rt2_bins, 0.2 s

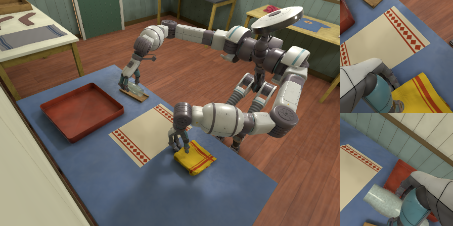R 797 -459 128, 0 0 -100, 100 -1 0, 50, tips 21 20 153, 30 91 154, 5 90 155. L 856 31 36, 1 54 -84, 1 84 54, 32, tips 21 -30 153, 30 -83 155, 6 -82 154. Base. Camera 1374 351 877, -55 -46 -70, -69 72 8

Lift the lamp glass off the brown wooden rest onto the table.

0 128 128 128 128 128 128 180 128 128 128 128 128 128 128 128 128 128 125 130 128 128 128 163 129 127 128 128 128 128 128 123 129 128 128 128
